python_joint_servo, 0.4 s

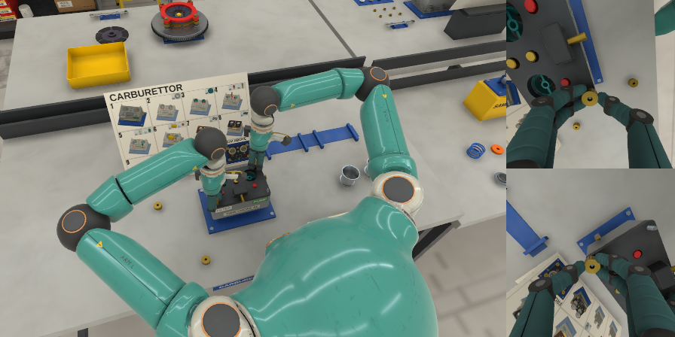R joints 110 66 -71 118 -79 91 127, 431 -138 134, 0 0 -100, -64 77 0, 13, tips 0 -15 145, 12 14 146, -12 15 146. L joints 107 46 -62 117 -83 99 -126, 391 42 130, -1 1 -100, -76 64 1, 13, tips 0 16 145, 12 -14 147, -12 -13 146. Torso joints 413. Base. Camera -35 287 932, 45 -40 -80, -60 -80 6
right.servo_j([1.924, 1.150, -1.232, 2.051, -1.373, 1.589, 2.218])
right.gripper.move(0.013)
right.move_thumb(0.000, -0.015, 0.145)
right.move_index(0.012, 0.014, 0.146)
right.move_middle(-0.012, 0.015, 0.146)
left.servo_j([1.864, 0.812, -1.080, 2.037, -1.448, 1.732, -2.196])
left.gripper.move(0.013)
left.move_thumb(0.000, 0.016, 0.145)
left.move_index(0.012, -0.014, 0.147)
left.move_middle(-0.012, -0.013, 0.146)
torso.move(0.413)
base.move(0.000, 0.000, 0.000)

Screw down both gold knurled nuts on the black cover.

right.servo_j([1.978, 1.162, -1.292, 2.057, -1.349, 1.556, 2.912])
right.gripper.move(0.000)
right.move_thumb(0.000, 0.000, 0.138)
right.move_index(0.012, 0.002, 0.141)
right.move_middle(-0.012, 0.005, 0.142)
left.servo_j([1.852, 0.803, -1.063, 2.033, -1.459, 1.750, -2.895])
left.gripper.move(0.000)
left.move_thumb(0.000, 0.000, 0.138)
left.move_index(0.012, 0.000, 0.141)
left.move_middle(-0.012, -0.004, 0.142)
